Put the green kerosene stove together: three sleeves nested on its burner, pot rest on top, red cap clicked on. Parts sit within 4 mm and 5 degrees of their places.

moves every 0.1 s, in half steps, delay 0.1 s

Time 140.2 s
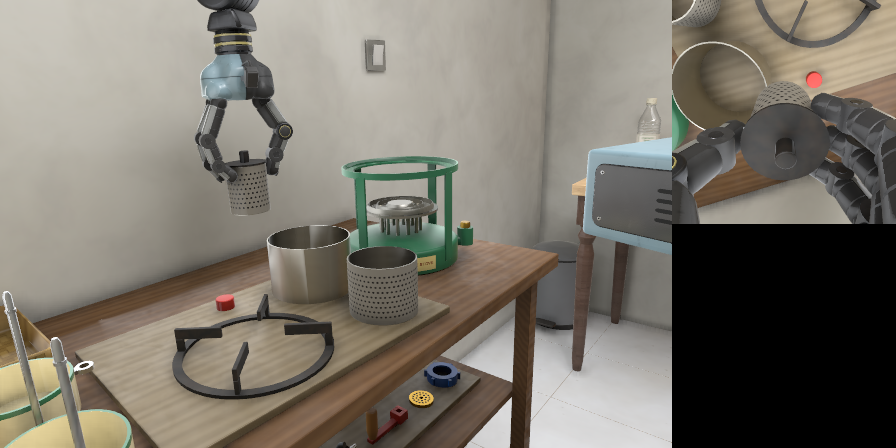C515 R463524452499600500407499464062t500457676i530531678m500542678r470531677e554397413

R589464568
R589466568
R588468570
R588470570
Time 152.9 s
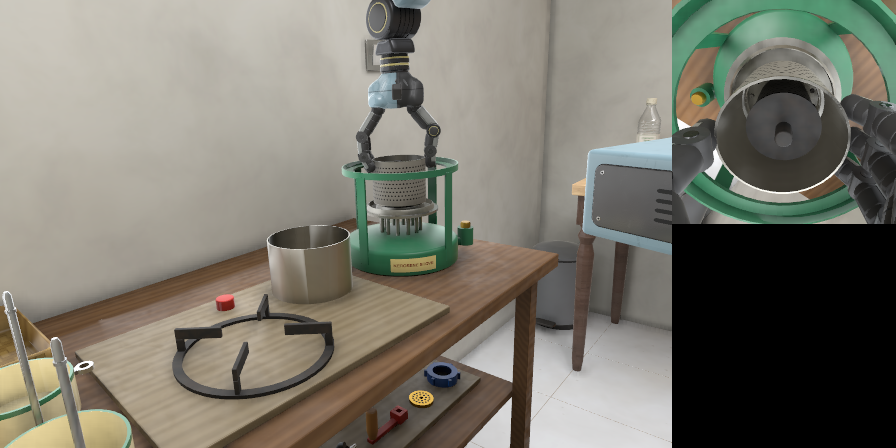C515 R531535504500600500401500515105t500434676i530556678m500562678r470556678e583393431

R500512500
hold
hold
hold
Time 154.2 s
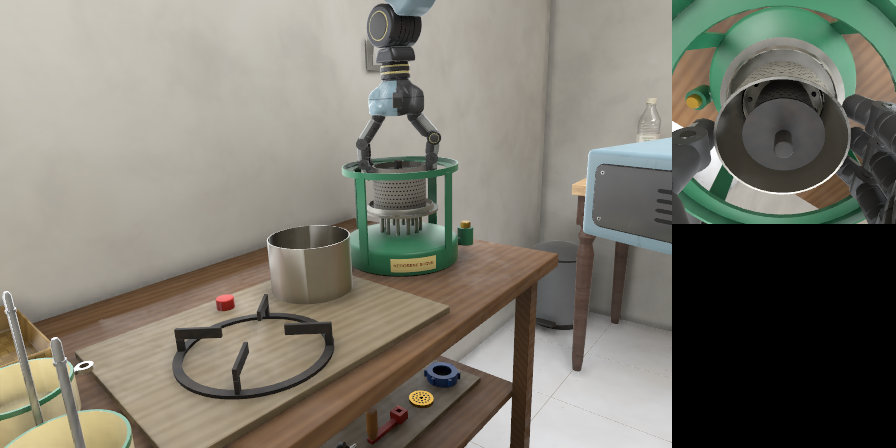C515 R531538504500600500401500515111t500430676i530559678m500565678r470559678e583394432

Rt500496500i500510500m500506500
R500498500t500499500m500502500
R500486500m500499500
R500466500t500502500i500499500m500497500r500499500
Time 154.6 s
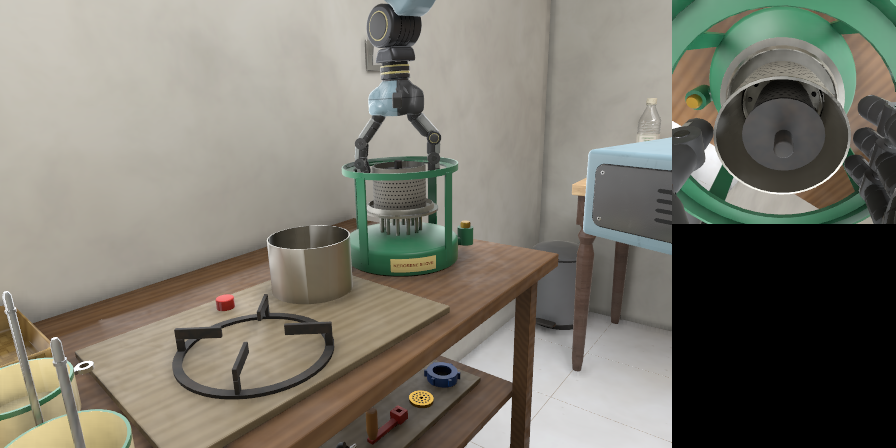C515 R531538504500600500401500515125t500425676i530572678m500574678r470572678e583394432

R498440499500502500500t500498500i500503500m500501500r500503500
R495418494500504500500t500494500i500506500m500506500r500506500
R476416478500510500500t500490500i500509500m500509500r500510500
R454426457500516500500t500489500i500510500m500511500r500511500
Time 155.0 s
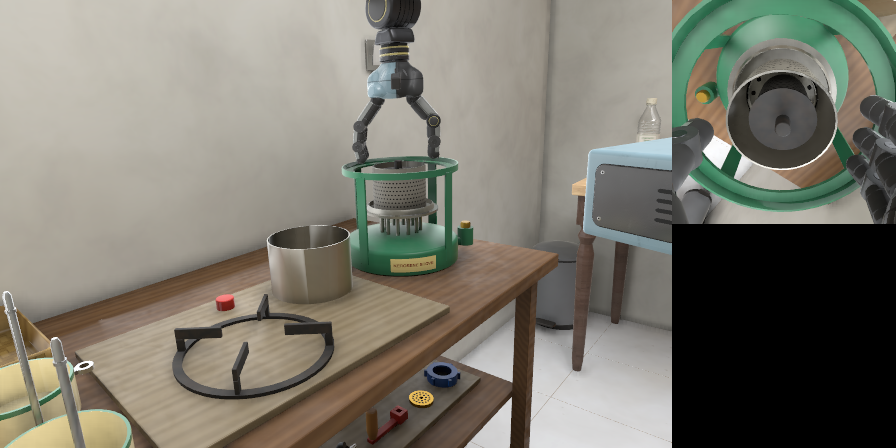C515 R530527504500600500401500516127t500424676i530575679m500575678r470574678e585390427

R435452439500522497500t500490501i500511500m500510500r500510500
R426478432500524497500t500492501i500508500m500508500r500508500
R422502427500526500500t500494500i500505500m500505500r500505500
R424520428500528500500
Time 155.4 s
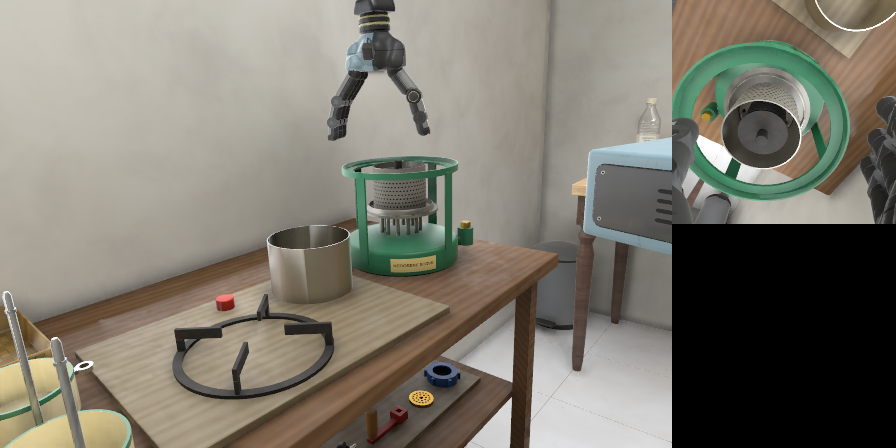C515 R518516493500600500405500530152t500411676i530588678m500588678r470588678e582385418

R425534429500530500500i500501500
R427546433500532500500
R430554436499530502500
R435558439499530502500
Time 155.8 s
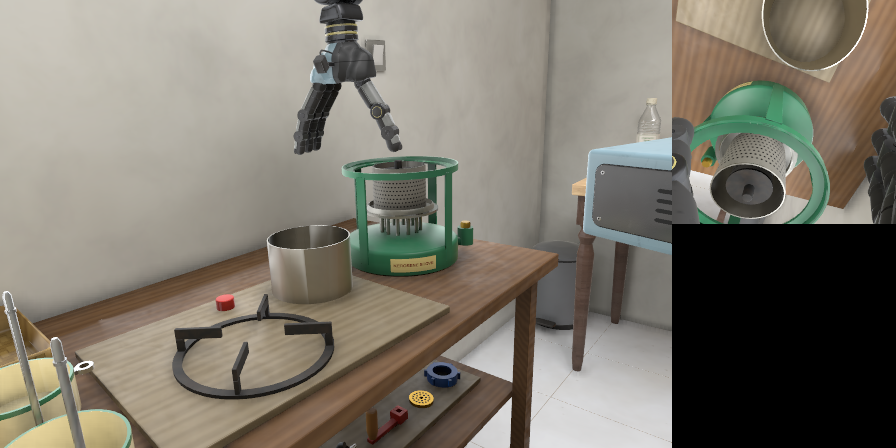C515 R503522478501600500414500550152t500407676i530591678m500591678r470591678e572387413

R440566443500528500500
R442572447500526500500
R450578452502522501500
R462580463502520501500
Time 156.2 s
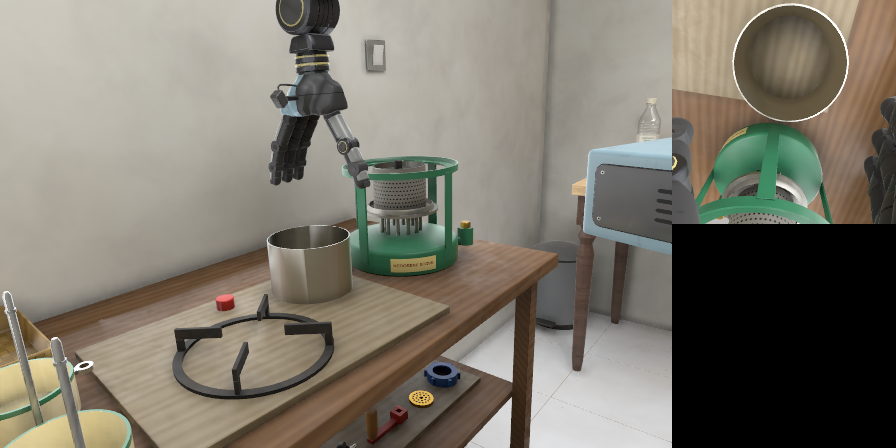C515 R490536466501600500426501567152t500407676i530591678m500591678r470591678e559393411

R476570475499514502500
R487554488499508502500
R497532498502504501500
R501512498502502501500
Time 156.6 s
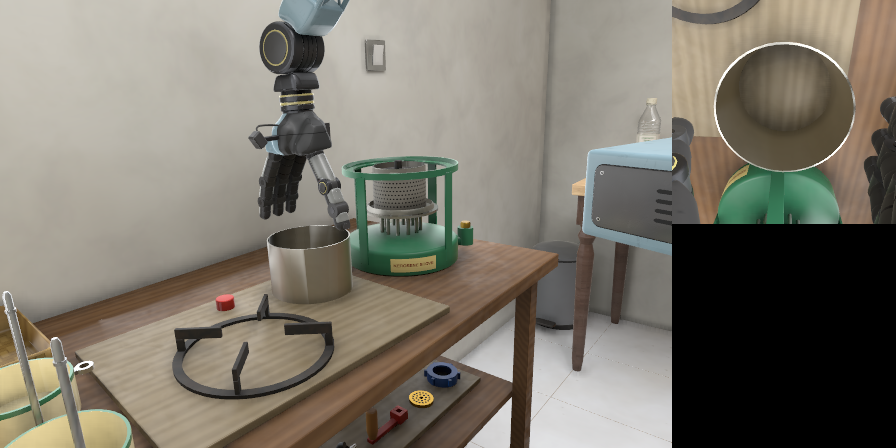C515 R483550461501600499433501575152t500407676i530591678m500591678r470591678e550400412

hold
hold
hold
hold
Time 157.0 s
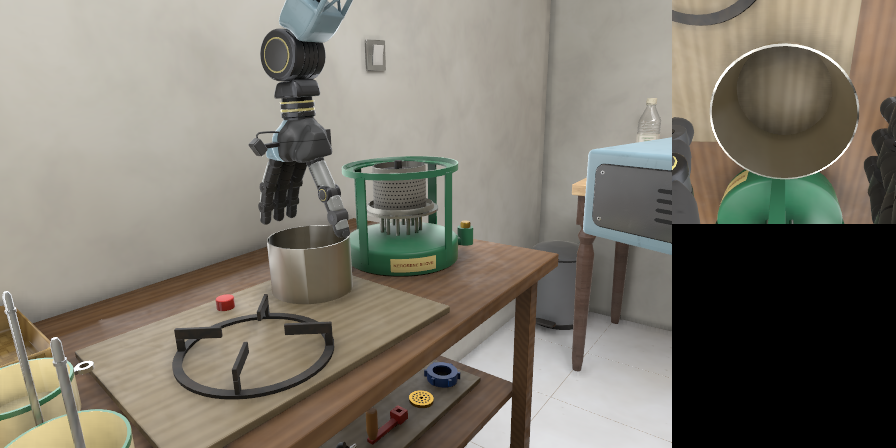C515 R484552460500600500434500575152t500407676i530591678m500591678r470591678e549401412

R499512502
R499524502
R499532502
R500528500t500502500i500498500m500498500r500498500
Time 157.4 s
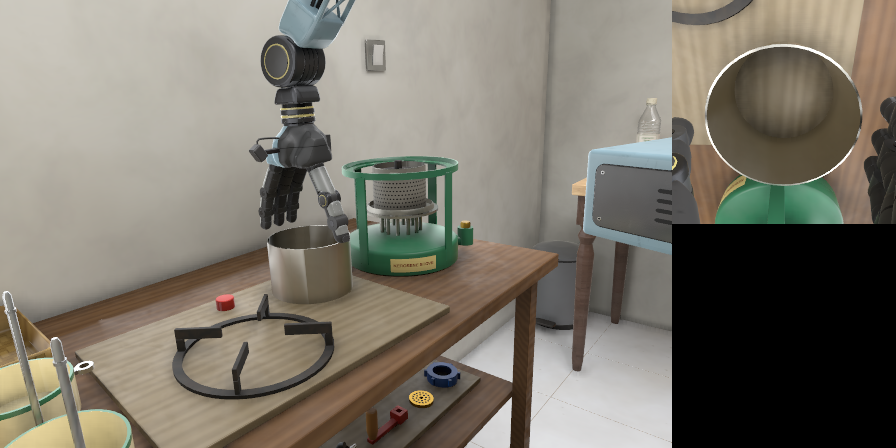C515 R483555461500600500434500575152t500407676i530591678m500591678r470591678e548402412

R502524501t500505500i500495500m500495500r500495500
R502520501t500508500i500492500m500492500r500492500
R500512500t500504500i500496500m500496500r500496500
Rt500498500i500496500m500501500r500496500
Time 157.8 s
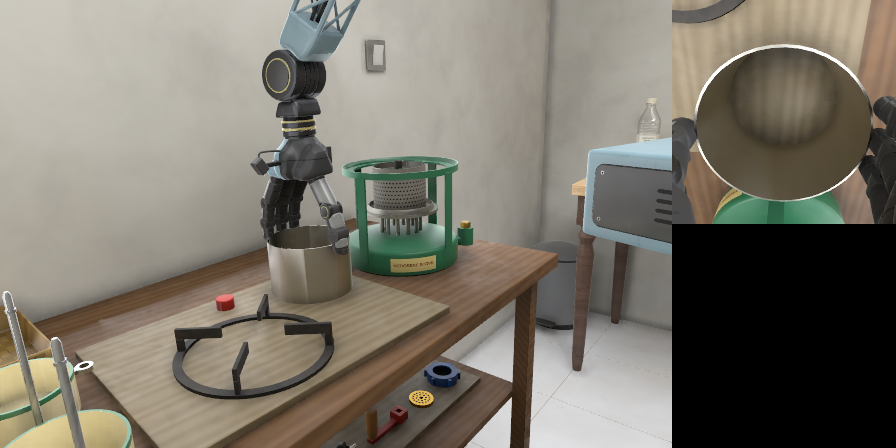C515 R483560461500600500434500575149t500413676i530584679m500585678r470583679e546405414

Rt500500501i500501500m500499501r500501500
Rt500505502i500499500m500496501r500499500
Rt500511503i500497501m500493502r500497501
Rt500513504i500494502m500492502r500494502
Rm500491502
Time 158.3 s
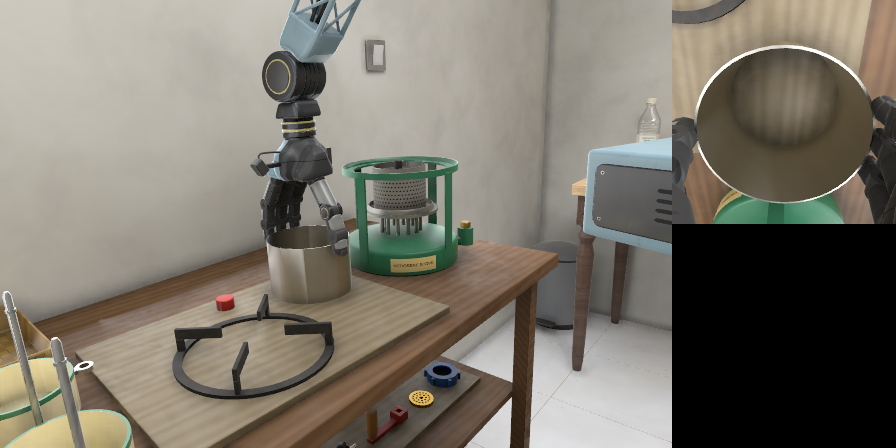C515 R483560461500600500434500575148t500414677i530581679m500585678r470581679e546405414

Rt500511503i500496501m500490503r500496501
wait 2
R500478500m500489503
R502454501
R502424501500502500500
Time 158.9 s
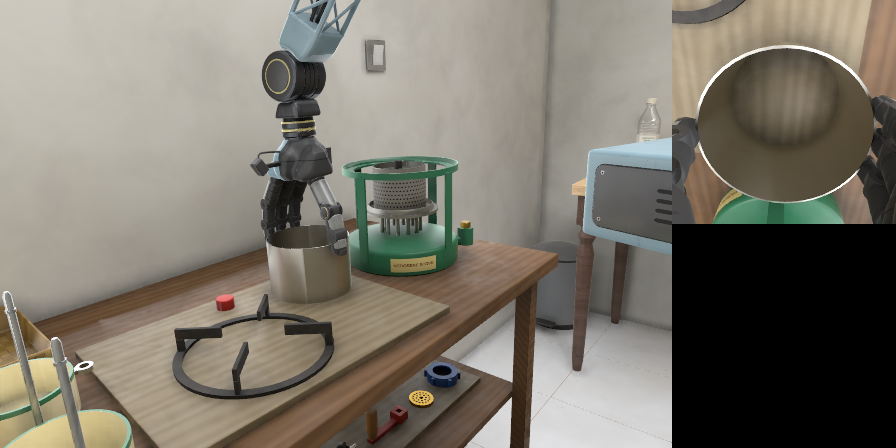C515 R483559461500600500434500575147t500415677i530580679m500586678r470580679e546405414

R504406501500506500500e532454466
R503392502500508500500
R508386503500508500500
R511386508500510500500
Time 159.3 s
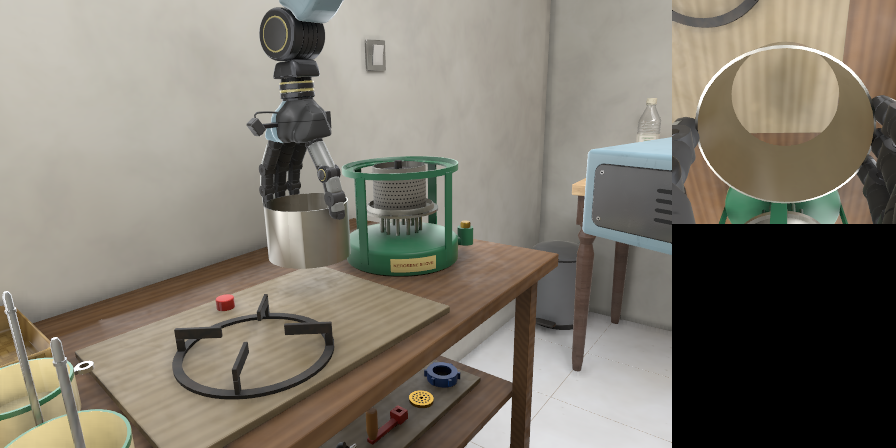C515 R484541461500600500437500578147t500415677i530580679m500585678r470580679e553395408

R516388512498510499500
R523392516498510499500
R531396525500512500500
R544406539500512500500
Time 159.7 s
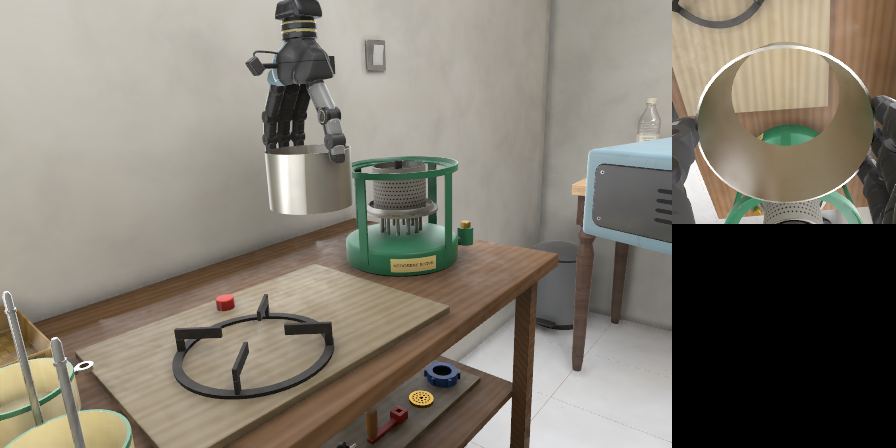C515 R487518463500600500442500582147t500415677i530580679m500585678r470580679e563386402

R556420550498512499500
R566440562498512499500
R575456571500512500500
R579474576500512500500
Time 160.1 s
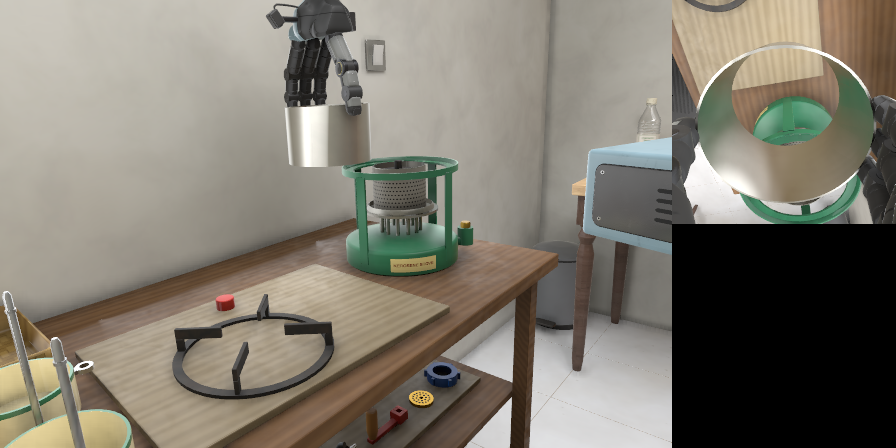C515 R498501473500600500450500587147t500415677i530580679m500585678r470580679e573381400

R580486577501512498500
R582500578500510497500
R580508577500510500500
R577520575500508500500
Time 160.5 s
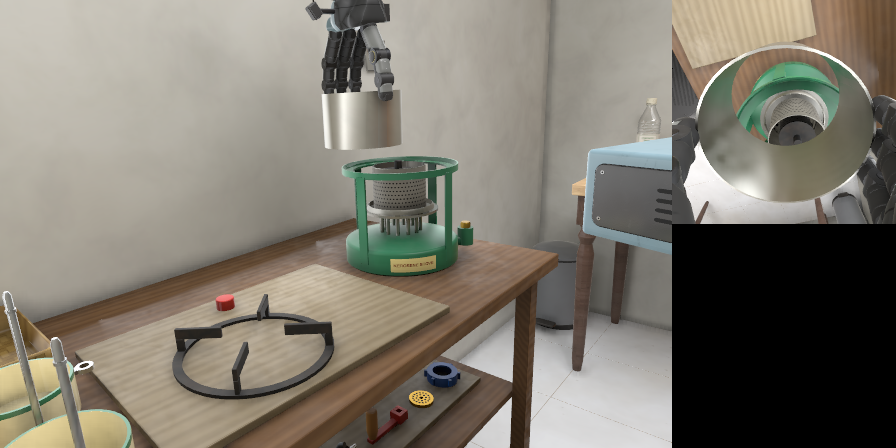C515 R514498488500600500457500590147t500415677i530580679m500585678r470580679e578380405

R570526567501508498500
R553528550
R536522533
R518512516502502501500t500509502m500488503
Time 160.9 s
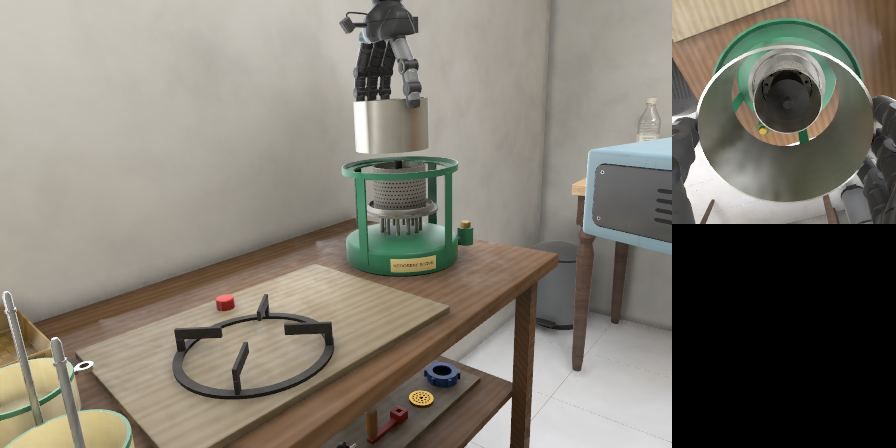C515 R529503502500600500462501592147t500415677i530580679m500585678r470580679e581383412

hold
hold
hold
hold
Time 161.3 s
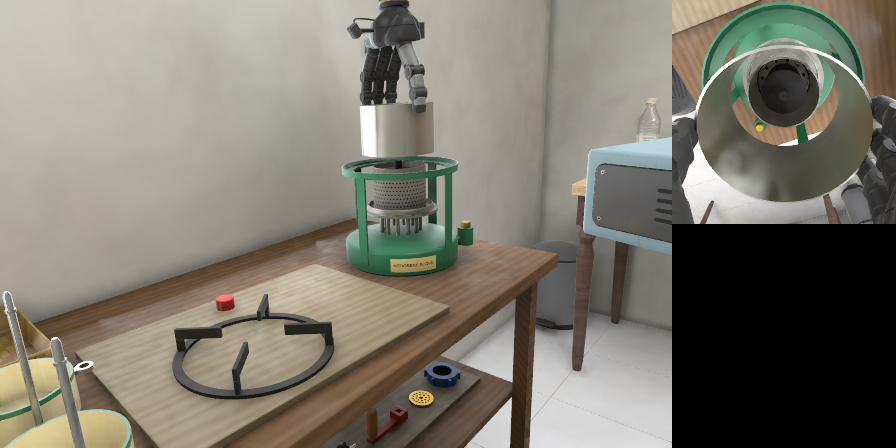C515 R531505504500600500463500593147t500414677i530580679m500585678r470580679e581383413

R501518498
R504542498
R504570498
R503584500
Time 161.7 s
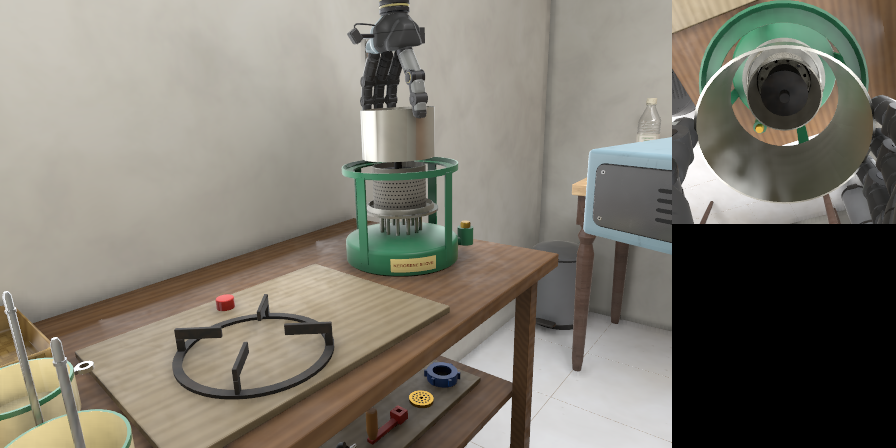C515 R531509504500600500463500593147t500414677i530580679m500585678r470580679e580384415

R501590498
R500584500
R500564500
R500542500
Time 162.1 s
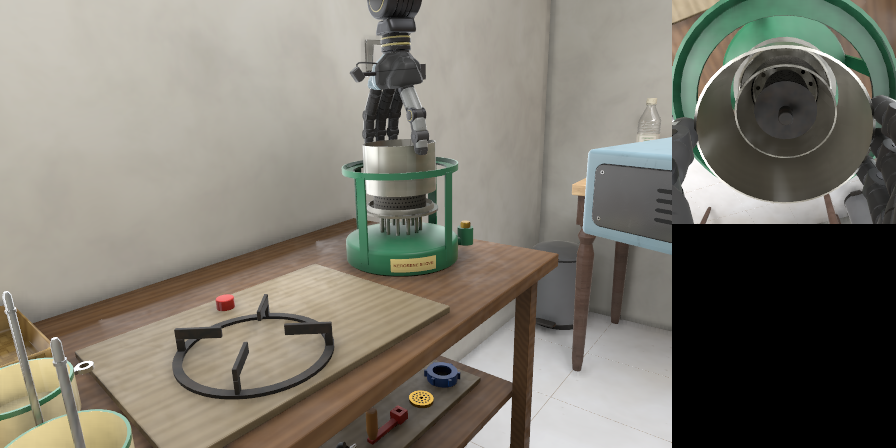C515 R531527504500600500463500593147t500414677i530580679m500585678r470580679e576390421

R501528498
R501520498
R501512498
hold
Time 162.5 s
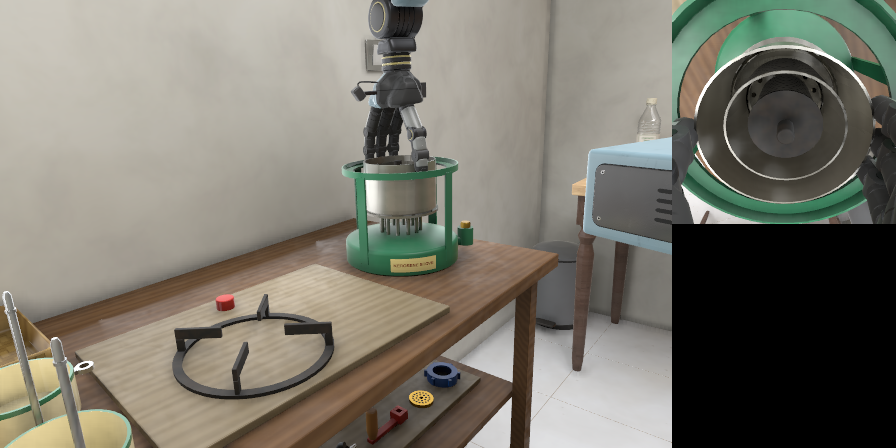C515 R531534504500600500463500593147t500414677i530580679m500585678r470580679e574392424

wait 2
Rt500505501i500499500m500495501r500499500
Rt500501500i500500501m500500501r500500501
Rt500499500i500501500m500501500r500501500
Ri500501500r500501500
Rt500499500i500501500m500500501r500501500
R500496500t500500501i500499500m500499500r500499500
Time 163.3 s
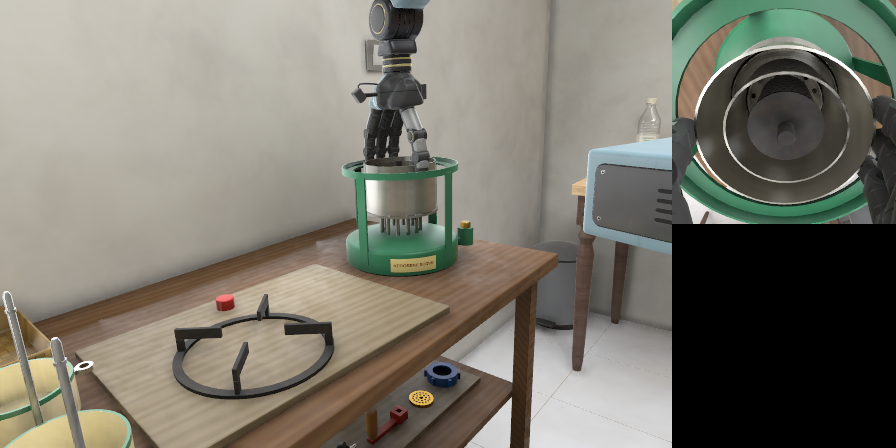C515 R531535504500600500463500593151t500413676i530581679m500587678r470581679e574392424

R500480500t500496500i500503500m500502500r500503500
R500464500t500493499i500506500m500504500r500507500
R500456500t500494499i500507499r500508499
R502460501t500498500i500505499m500501500
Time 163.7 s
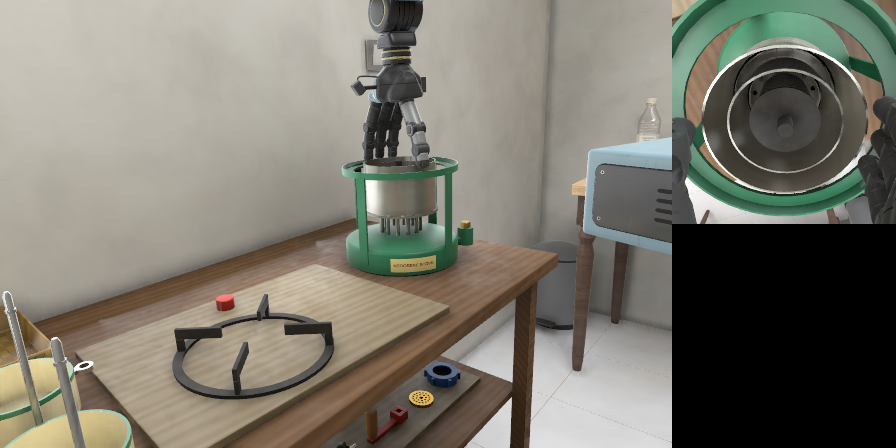C515 R531530504500600500463500593152t500408676i530586679m500591678r470587679e575391423

R502476501r500502499
hold
R500498500
Ri500501500r500501500
hold
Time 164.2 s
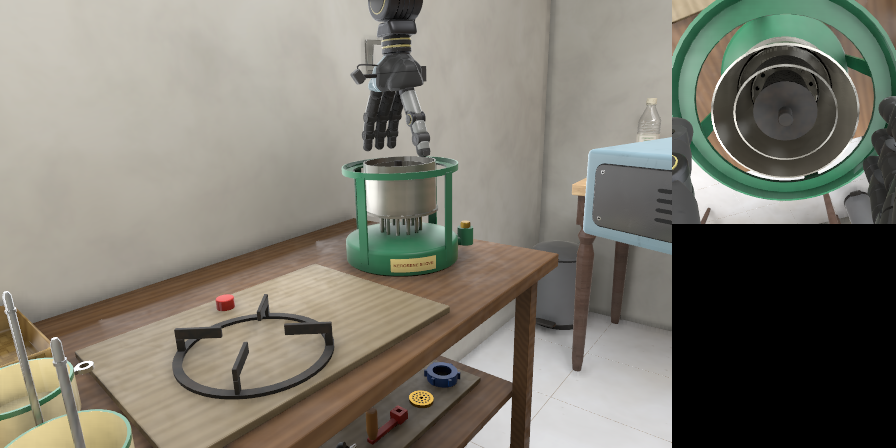C515 R531526504500600500463500593152t500407676i530590678m500590678r470590678e576389421

Ri500506497r500506498
Ri500517492r500517491
Ri500522488r500517491
Ri500518490r500524485
Ri500515489r500518487
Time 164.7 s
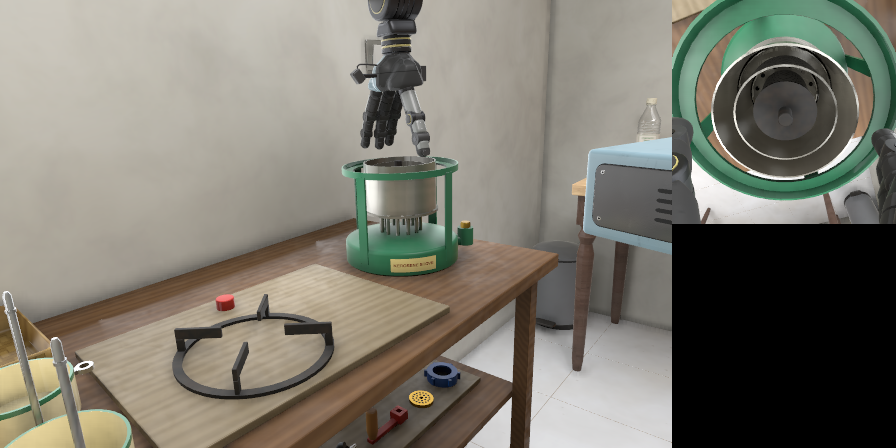C515 R531525504500600500463500593152t500407676i530606671m500591678r470604672e576389421

Ri500512491r500514489
Ri500509492
Ri500506495
R498500496t500502500m500498500
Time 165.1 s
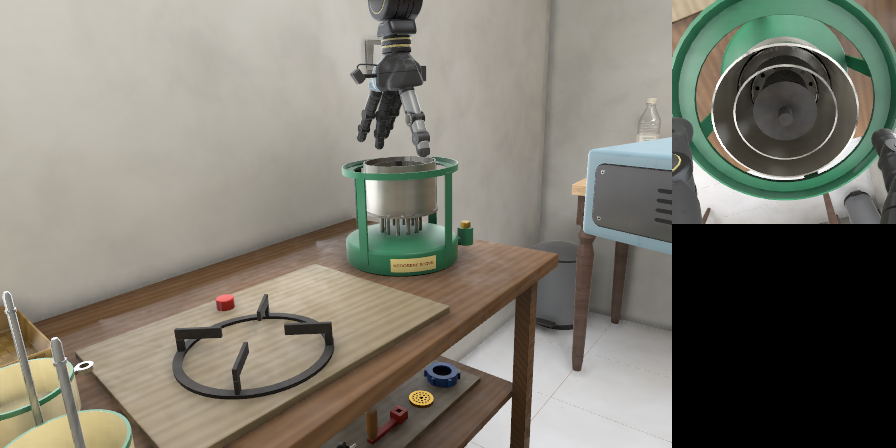C515 R531525504500600500463500593152t500407676i530622660m500591678r470623658e576389421

R487498483t500505500m500494500
R473494469500502500500t500508499m500491500e485494477
R455486446500504500500t500510499m500490500
R440480425500506500500t500510499m500490500
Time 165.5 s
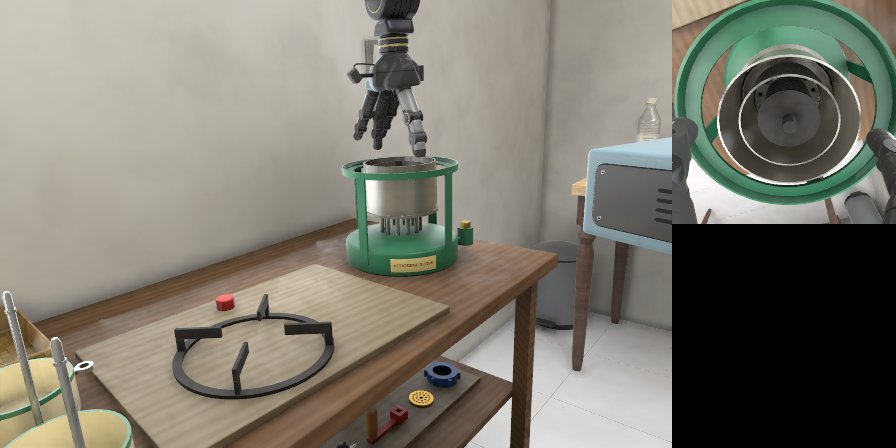C515 R529525501500600500463500593148t500413676i530625657m500584678r470624657e575388418

R432482417500508500500t500509500m500490500
R430490413498510499500t500508500m500490500
R428502412498510499500t500507500m500489500
R427510413500510500500t500507500m500489500
